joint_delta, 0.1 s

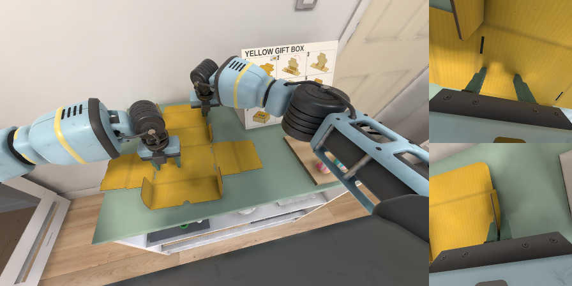R joints 115 7 -89 49 -107 74 -132, 718 -82 44, 31 0 -95, -6 -100 -2, 2. L joints 115 26 -94 99 -97 84 -109, 502 84 15, 1 0 -100, -5 -100 0, 59. Torso joints 357. Base. Head -12 50. Camera 205 -16 454, 63 -13 -76, -21 -98 0

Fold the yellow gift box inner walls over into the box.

R508488513478538551477498 L489501492496490490501501 B500500500 E499500
